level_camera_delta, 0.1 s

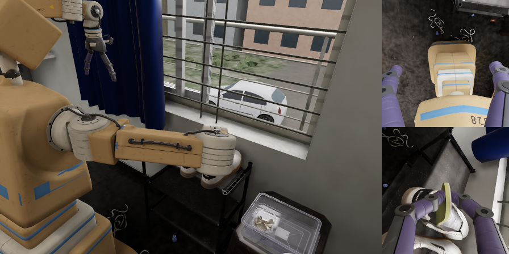R -8 589 859, -37 63 68, 13 -70 71, 0, tips 0 -6 145, 0 8 146. L -359 306 967, 0 100 0, 88 0 -47, 126, tips 0 75 146, 0 -74 147. Base. Camera 1268, 2 48 87, 100 -3 0

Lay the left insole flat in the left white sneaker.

R513516514501509508500t500521488i500468480 L500500500 B500500500
